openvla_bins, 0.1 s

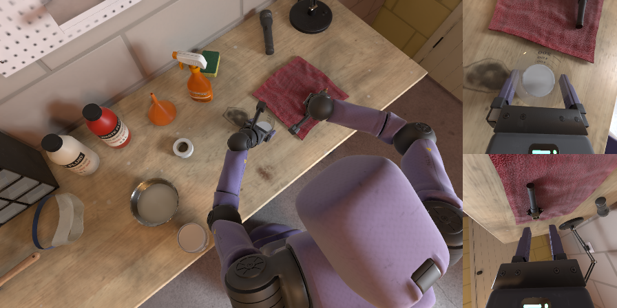R 266 -163 884, 19 -25 95, -82 -58 1, 30. L 106 -91 926, 47 -34 82, 80 55 -23, 68. Camera 895, -4 -34 -94

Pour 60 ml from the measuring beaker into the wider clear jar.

127 128 122 128 128 128 254 128 128 128 128 128 128 255
